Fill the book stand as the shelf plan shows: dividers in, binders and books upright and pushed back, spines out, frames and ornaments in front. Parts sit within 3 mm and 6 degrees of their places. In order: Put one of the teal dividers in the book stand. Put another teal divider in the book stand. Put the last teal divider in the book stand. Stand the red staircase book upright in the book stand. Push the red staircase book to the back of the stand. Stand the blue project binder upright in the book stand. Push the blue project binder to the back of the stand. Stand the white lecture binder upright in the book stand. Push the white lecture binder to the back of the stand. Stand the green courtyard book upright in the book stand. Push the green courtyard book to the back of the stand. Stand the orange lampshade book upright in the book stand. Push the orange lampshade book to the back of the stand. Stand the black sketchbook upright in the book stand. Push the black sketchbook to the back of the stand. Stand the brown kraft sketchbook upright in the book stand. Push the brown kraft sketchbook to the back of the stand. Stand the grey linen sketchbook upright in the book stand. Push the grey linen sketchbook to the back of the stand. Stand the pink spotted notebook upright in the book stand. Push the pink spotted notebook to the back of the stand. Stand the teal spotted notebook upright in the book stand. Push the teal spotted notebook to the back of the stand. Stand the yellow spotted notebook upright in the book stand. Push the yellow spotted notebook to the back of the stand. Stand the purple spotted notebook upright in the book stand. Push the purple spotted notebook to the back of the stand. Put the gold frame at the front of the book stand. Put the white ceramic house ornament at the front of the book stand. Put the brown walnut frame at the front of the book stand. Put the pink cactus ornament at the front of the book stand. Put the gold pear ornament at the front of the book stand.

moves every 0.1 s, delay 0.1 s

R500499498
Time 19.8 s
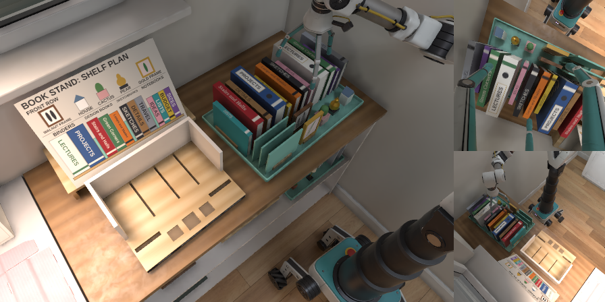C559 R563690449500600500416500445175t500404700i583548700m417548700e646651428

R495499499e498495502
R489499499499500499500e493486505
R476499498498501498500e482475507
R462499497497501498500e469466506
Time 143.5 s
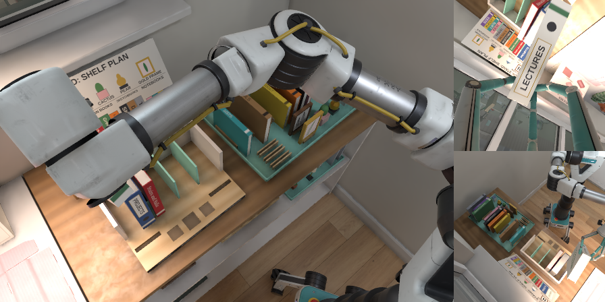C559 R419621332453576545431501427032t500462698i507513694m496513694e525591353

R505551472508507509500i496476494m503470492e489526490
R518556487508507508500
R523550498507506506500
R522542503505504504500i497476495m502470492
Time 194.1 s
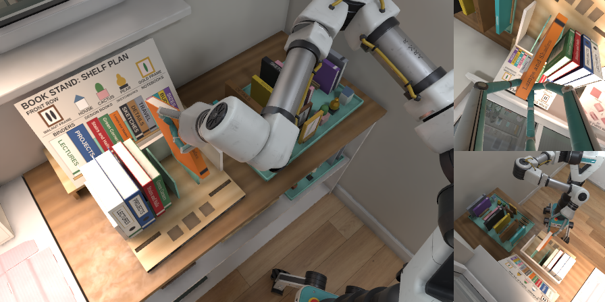C559 R467652361454569556423500436015t500475699i506506696m496506696e556596396

R486508471505500505500e474502478
R491509481e484498484
R496507489502500502500e492494490
R499505494t500543482i490472490m504473492e496493493
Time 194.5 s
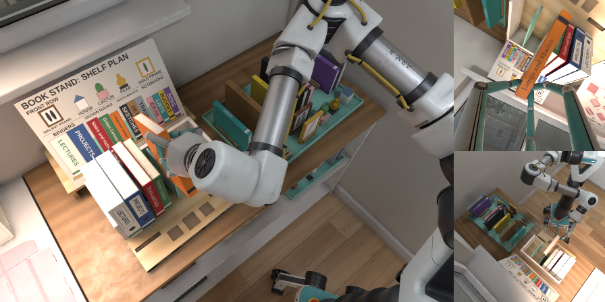C559 R462655352450563560423500436015t500475699i506506696m496506696e545596386

R500502496e498495495
hold
hold
hold
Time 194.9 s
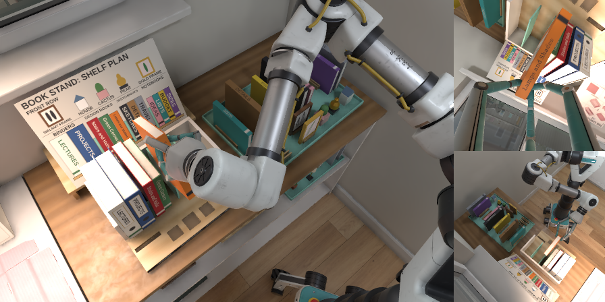C559 R461657351450563560423500436015t500475698i506506696m496507696e544594384

hold
hold
hold
hold
hold
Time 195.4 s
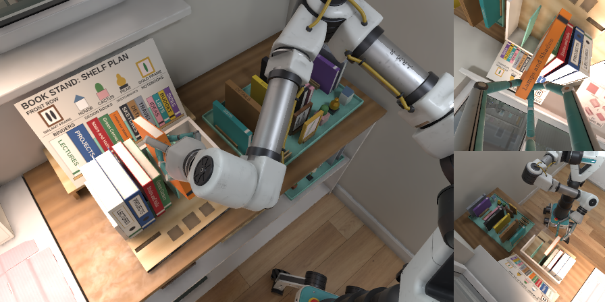C559 R461657351450563560423500436015t500475698i506506696m496507696e544594384

R501498497
R500499496501500501500
R498500495
R497500495
R496500494
R497500494500500501500
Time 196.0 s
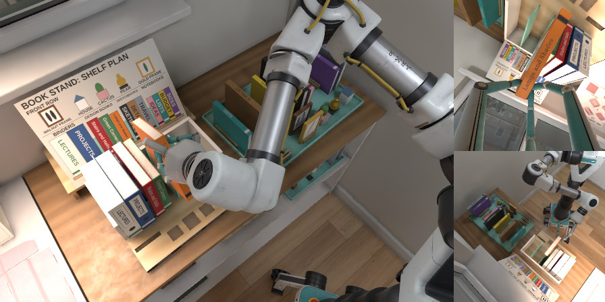C559 R460658350450562560423499436015t500475698i506506696m496507696e542594383

R497501494
R498501495
R498502495
R499503496
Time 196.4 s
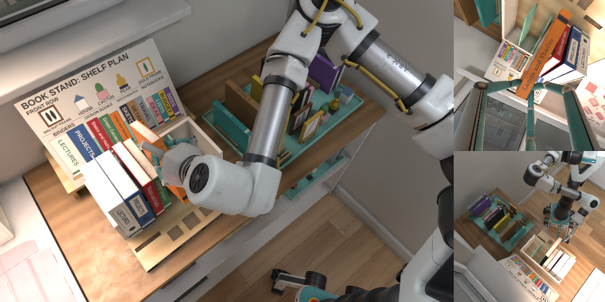C559 R459659349450562560423499436015t500475698i506506696m496507696e541595382

R500504497
R501504498
R502504498
R502504498
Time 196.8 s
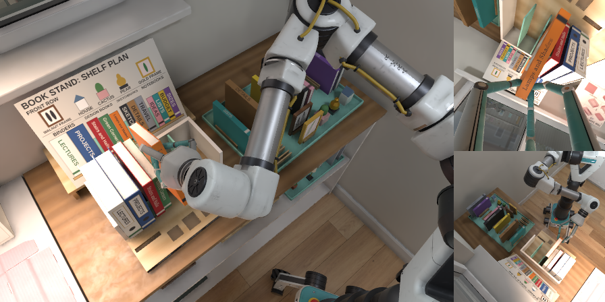C559 R458661349450562560423499436015t500475698i506506696m496507696e541596382

R501503498
hold
hold
hold
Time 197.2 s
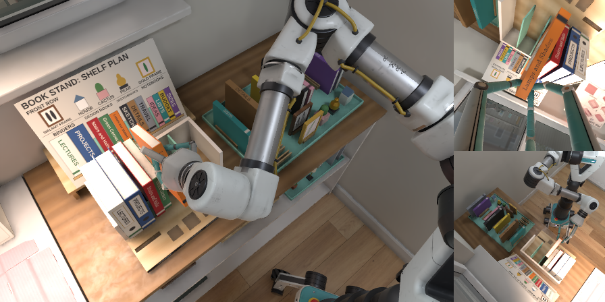C559 R458663349450562560423499436015t500475698i506506696m496507696e540597382

R502503498
R502511498
R502524498e497513502
R502535499e495519501
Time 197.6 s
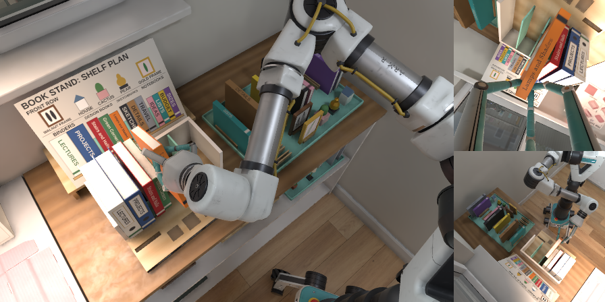C559 R458667349450562560423499436015t500475698i506506696m496507696e539599382

R502543499e494523501
R503546500e494528501
R503541499500500501500e495523500
R502533499
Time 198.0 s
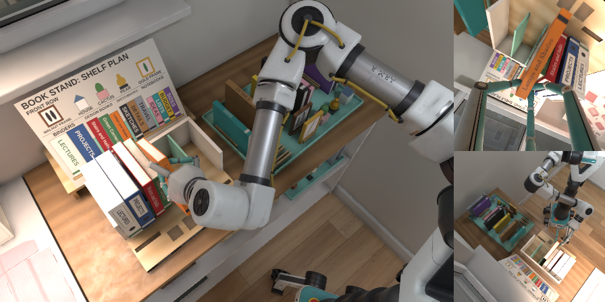C559 R459681349450562560423499436015t500475698i506506696m496507696e538606381

R502524498
R502516497
R505510494
R509505489
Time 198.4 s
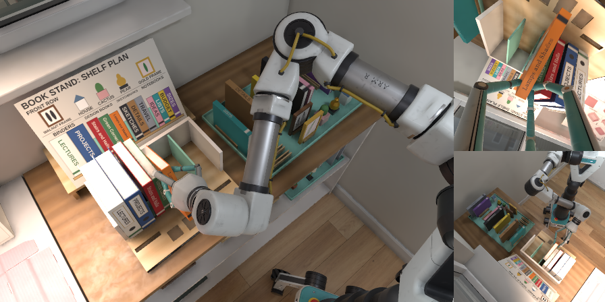C559 R459690349449562560423498436015t500475698i506506696m495507696e536612381

R515505482
R520508476
R523512472501500500500
R524514470e488512485
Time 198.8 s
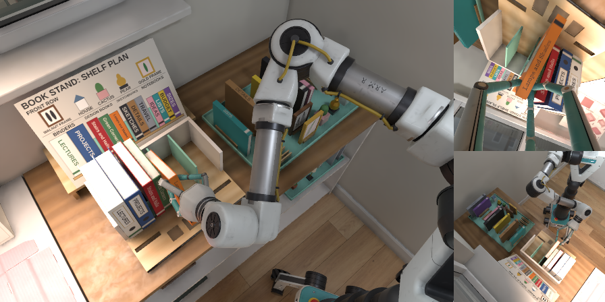C559 R464692343449562560423498436015t500475698i505506696m495507696e534614379

R523516471e488513484
R522516473e488513483
R518514478
R514511483
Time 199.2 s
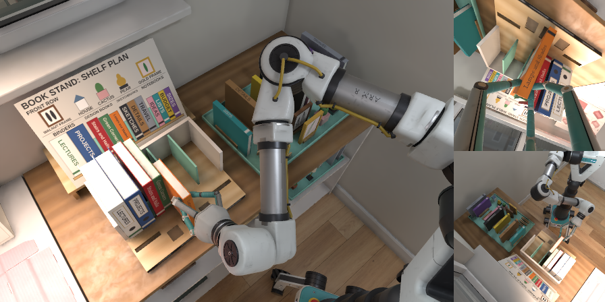C559 R473699333449561560423498436015t500475698i506506696m496507696e529620371

R508505490
hold
hold
hold
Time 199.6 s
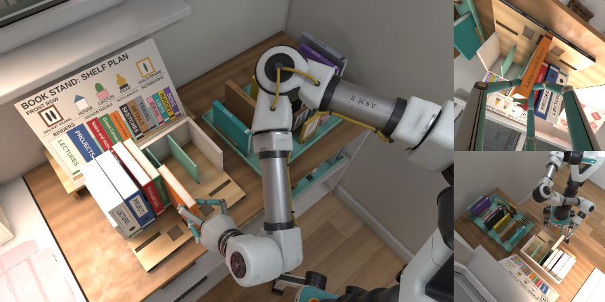C559 R474701331449561560423498436015t500475698i506506697m496507696e528622370

Rt500510496i507501499m492500499
Rt500485500i510506499m490505499
Rt500483501i509505498m492504498
Rt500480502i511505499m491505498
Ri515508502m485508502
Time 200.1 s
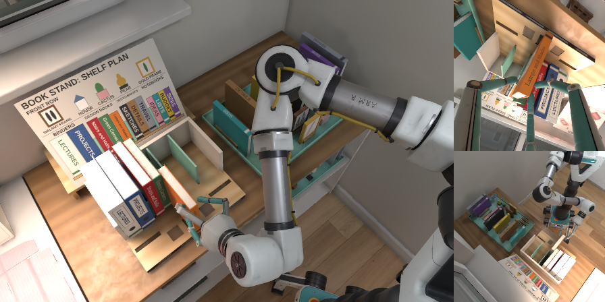C559 R474700331449562560423498436041t500458699i517512695m486512693e528621370

Rt500499500i519510503m480509504
Rt500503500i514507503m484506504
Ri507503502m490504503
hold
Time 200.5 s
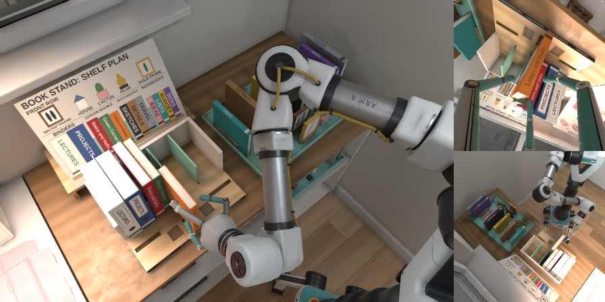C559 R474700331449562560423498436070t500457699i535522698m466520698e528621370

Rt500501500i501499501m498500501
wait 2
R504503494
R509507488
R517514478e490507482
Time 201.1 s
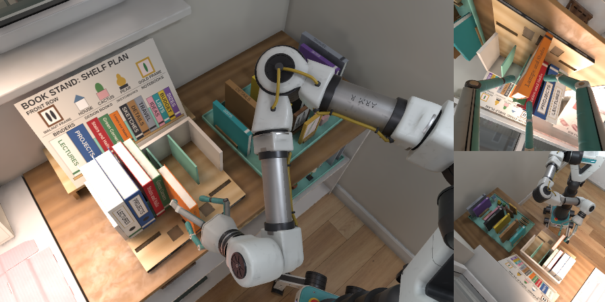C559 R476702330449562560423498436072t500458699i537521699m463521699e527623369

R522519472499501501500e488512477
R521525475497505504500
R517531482494509508500
R511534491491512511500
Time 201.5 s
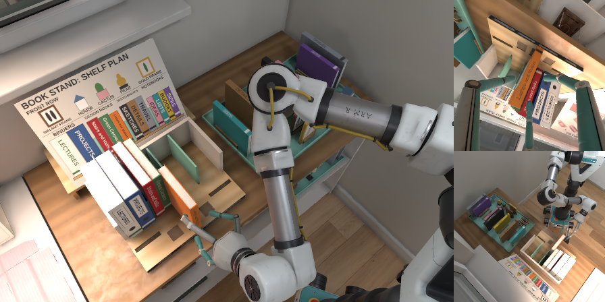C559 R482708322449562560421495439072t500458699i537521699m463521699e524626363

R507534496489513513500
R506533498488514514500e507534502
R505532499488514514500e508532502
R505529499489513512500e508529501
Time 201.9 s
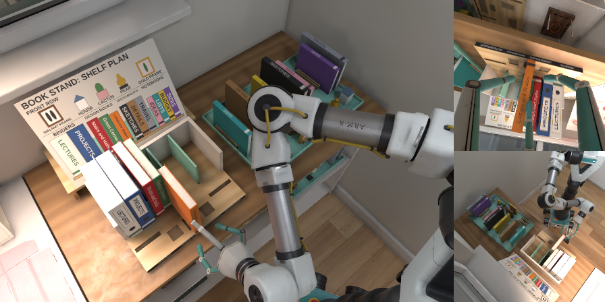C559 R484721321450562560415475454072t500458699i537521699m463521699e525639361

R503525500491511510500e508525502
R498516505494507507500e507514505
R492509511497504504500e506503510
R485503519e505493514
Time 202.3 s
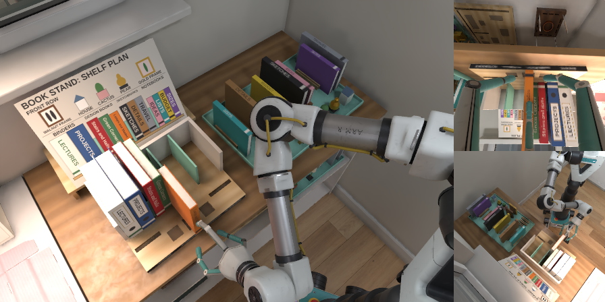C559 R484729322450562560413462468072t500458699i537521699m463521699e527648361

R480500524
R475499529m496503502
R474499531m495504502
R475499531m494504502
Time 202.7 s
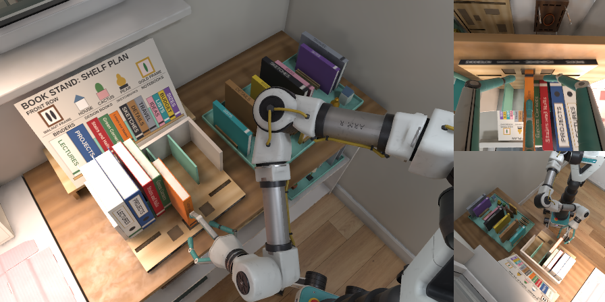C559 R476729331450562561413461469070t500458699i537521699m466520699e530645368

R478499529m494503501e507486517
R481498524m494503501
R485498519m494503501
R491499511m494503501
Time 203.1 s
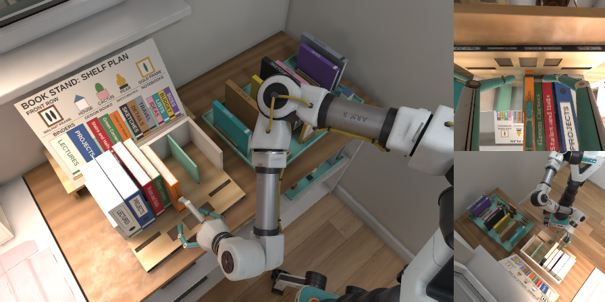C559 R470729340450562561413461469071t500458699i537521699m465520699e531641372

hold
Rm494504501
Rm494503501
hold
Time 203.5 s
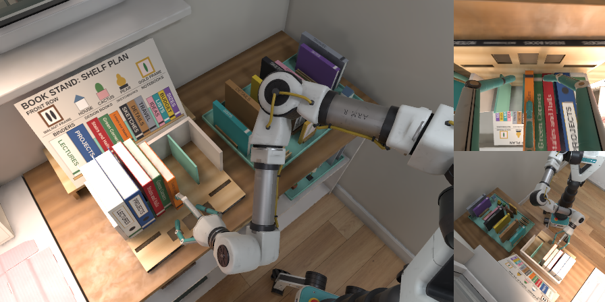C559 R468729342450562560413461469072t500458699i537521699m463521700e532641373

Rm495503500
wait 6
R497499502m496502500
R494499506
R491499510
R490499512m496503501
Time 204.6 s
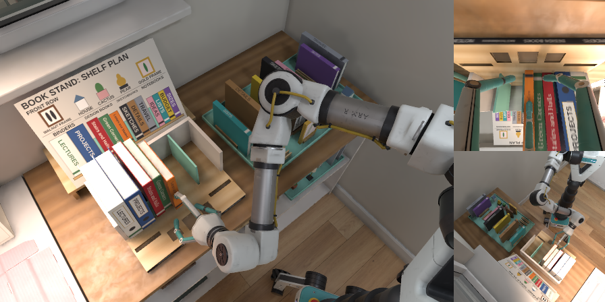C559 R467729343450562561413461469072t500458699i537521699m463521699e532641373

R490499511
R492499510
R494499507
R496499505m494504501
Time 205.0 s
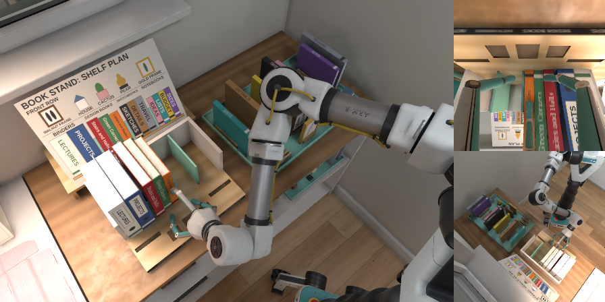C559 R464729346450562561413461469071t500458699i537521699m464521699e533640375

hold
R499499501m495503501
Rm495503501
hold
hold
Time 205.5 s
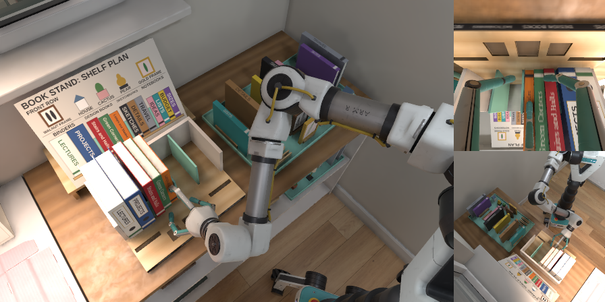C559 R463729347450562561413461469072t500458699i537521699m463521700e533639375

hold
Rm496502501
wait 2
R504499495t500506500i495497500m504498500
R510496491t500511500i490495500m509495500e498498498
R518485491499499499500t500512500i489494500m511494499e503490507
R526472497498498498500t500505500i491495500m510494500e510480519
R533463512496497496500t500505500i496497500m505497500e524471536
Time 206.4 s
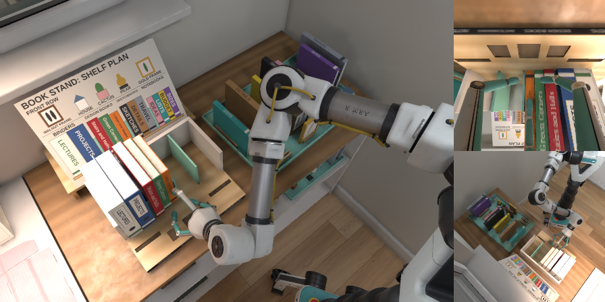C559 R466728346450562560413461468052t500468700i528516700m471517700e533639376

R538461527495496494500t500502500m501499500e538465549
R539463540494495493500t500509498i490495497m509495497e553463557
R538467547493495492500t500501500i499500500m501499500e567474559
R536471550493494492500e580486558
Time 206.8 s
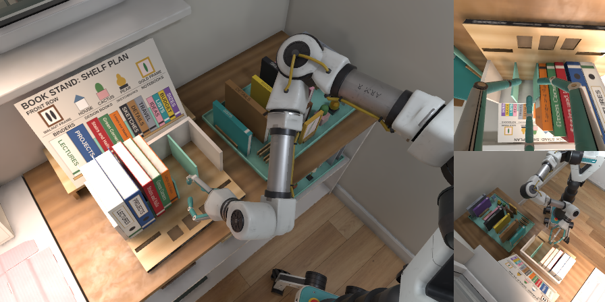C559 R478716353451569554413464466038t500474699i521512699m478513699e544628390

R534474553493494492500e588496552
R532477556494494492500e591495544
R530478559494494492500e590489534
R527480560494493492500
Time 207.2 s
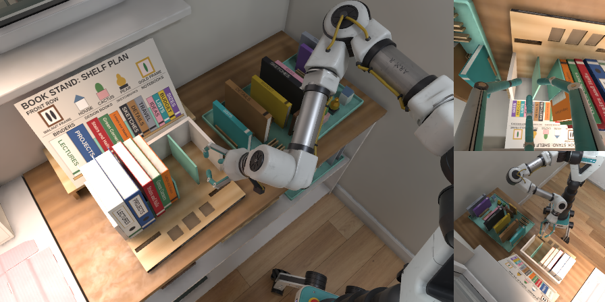C559 R491707374455578543412471462040t500474699i523513699m477513700e581622412

R525483561494493492500
R523485562495493492500
R522487563495493492500
R521489563495493491500
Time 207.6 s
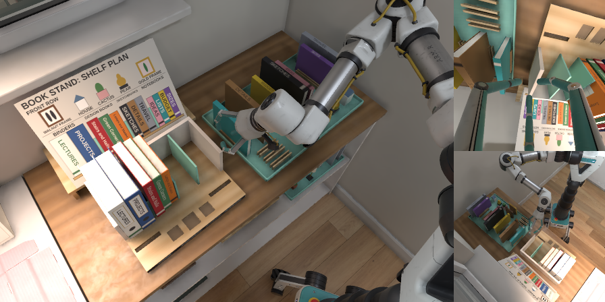C559 R499702392460585535413476458040t500474699i523513699m477513700e602620417

R520491564495493491500
R520492564496493491500e538499497
R521493564496493492500e530499497
R522494564496494492500e523499497
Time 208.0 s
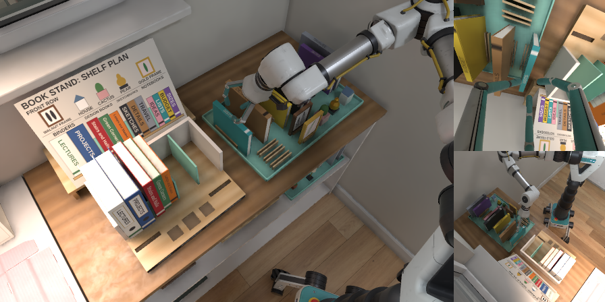C559 R506700414466590526414482451040t500474699i523513699m477513700e619620417

R523495563496494492500e515500497
R525496563497494491500e509500498
R527496562497493491500e504499499
R529496560498493491500e501499500
